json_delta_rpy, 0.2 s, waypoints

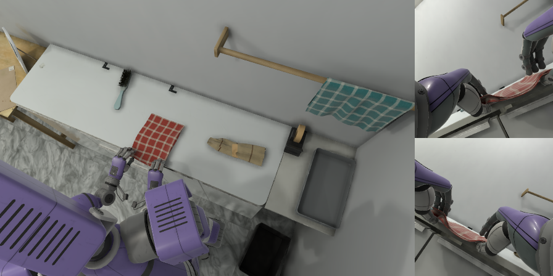R 373 -98 814, 76 -30 -58, 49 -32 81, 18, tips 15 30 124, 21 63 125, 4 64 125, -13 62 122. L 462 0 813, 59 -57 -58, -49 32 -81, 15, tips 15 -32 125, 21 -61 126, 4 -63 125, -13 -63 121. Base. Camera -37 -299 1965, 37 -4 -93, -33 -94 -8

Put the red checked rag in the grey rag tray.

{"right": {"position": {"x": 0.4, "y": -1.4, "z": 1.0}, "grip": 0.10, "thumb": {"thumb_x": 0.0, "thumb_y": 4.0, "thumb_z": 0.0}, "index": {"index_x": 0.0, "index_y": -5.0, "index_z": 0.0}, "middle": {"middle_x": 0.0, "middle_y": -5.0, "middle_z": 0.0}, "ring": {"ring_x": 0.0, "ring_y": -6.0, "ring_z": 0.0}}, "left": {"position": {"x": 0.5, "y": -1.2, "z": 1.2}, "grip": 0.06, "thumb": {"thumb_x": 0.0, "thumb_y": -5.0, "thumb_z": 0.0}, "index": {"index_x": 0.0, "index_y": 6.0, "index_z": 0.0}, "middle": {"middle_x": 0.0, "middle_y": 5.0, "middle_z": 0.0}, "ring": {"ring_x": 0.0, "ring_y": 5.0, "ring_z": 0.0}}}
